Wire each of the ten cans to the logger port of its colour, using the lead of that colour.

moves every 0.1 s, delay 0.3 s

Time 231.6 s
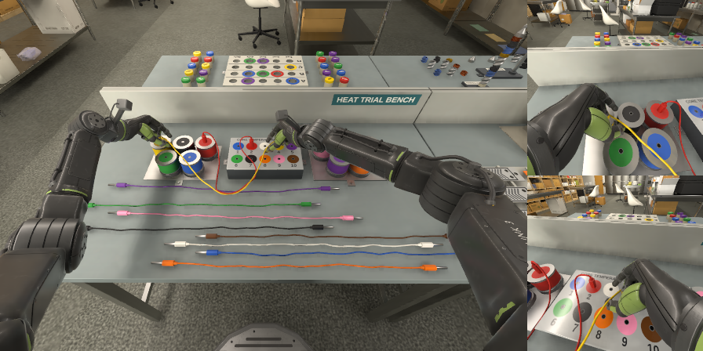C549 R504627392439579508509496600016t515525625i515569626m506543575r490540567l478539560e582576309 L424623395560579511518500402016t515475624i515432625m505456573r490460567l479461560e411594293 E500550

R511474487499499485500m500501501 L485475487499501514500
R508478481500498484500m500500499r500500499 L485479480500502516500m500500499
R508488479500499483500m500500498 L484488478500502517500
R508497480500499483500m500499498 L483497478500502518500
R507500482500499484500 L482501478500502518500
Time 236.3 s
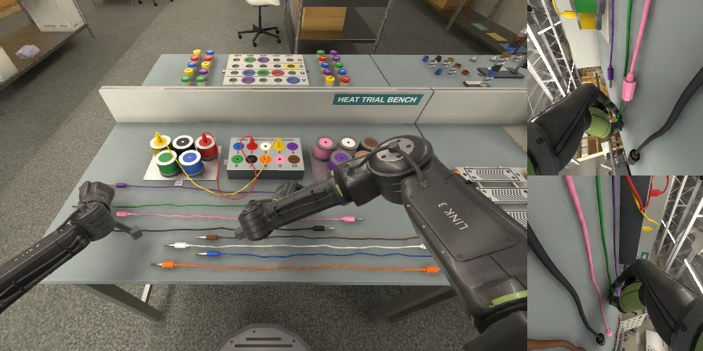C550 R531643343578562512489494599001t513535624i516558626m506544572r490540564l479539558e559569313 L377643342422561509492505400004t514469624i516443626m507456574r490460566l479461560e382593247 E500550

R501489502499501504500m500500497r500500497l500500498 L501488502501500496500t503482494i503516493m500500497r500500497l501499497
R501478507500501508500t504518494i503482493m500500497l500500498 L501477507501500492500t503489497i502510497m500500497r500500497
R500470515500500512500t503512496i502488496m500500497r500500497l500500498 L501469515500500489500m500500497r500500497l500500498
R499468521500501514500t502510497i501490497m500500497l500501498e523474502 L503467522500499485500t502490497i501509497m500500497r500499497l500500498
R497469524500501516500t502510497m500500497r499501498e520475501 L506468525500499483500i501510496m500500497l500500498
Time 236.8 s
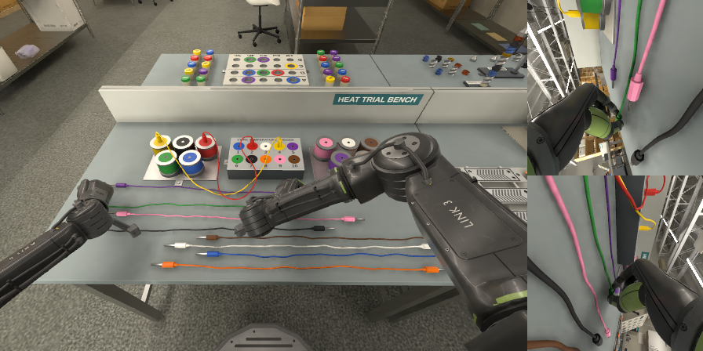C550 R531639345574566511490494599001t514535624i516558626m507544567r491540559l479540554e563566313 L378639344425566510492506400003t514467624i516444625m507456569r490460561l479460555e381590247 E500550

R492472523500501517500 L509471523500500482500m500500497r500499498l500499498
R487476519500501518500m500501498r499501499l500501499 L514475518500500482500m500500497r500499498l500499498
R483478514500501518500 L518478514500499482500e502494514
R480480510500501518500 L521481510500499482500e503496513
R478482508500501518500r500502499 L523482508501500482500m500499499r499499499l500499499
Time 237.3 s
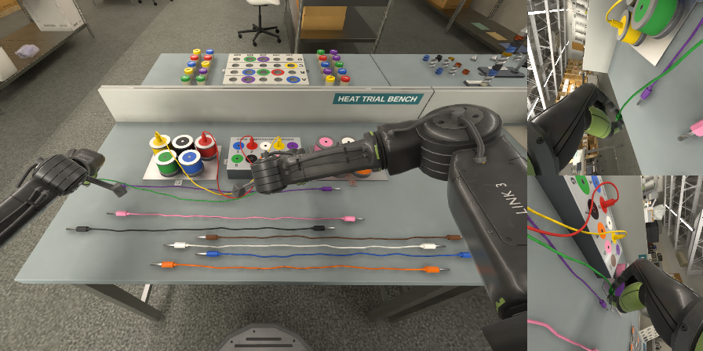C550 R525624356551585510494493600001t514535624i516559626m507544564r490541557l479541551e573554313 L382624356449586509495507400003t515468624i516444625m507456564r490459557l478459552e380586255 E500550

R476485506500500519500 L524484506500500482500
R475485505500501519500 L524485505500499482500
R475485505500501518500 L525485505500499482500
R475485505500501518500 L525485505500499482500
R476486505500501518500e500503500 L525486505500499482500
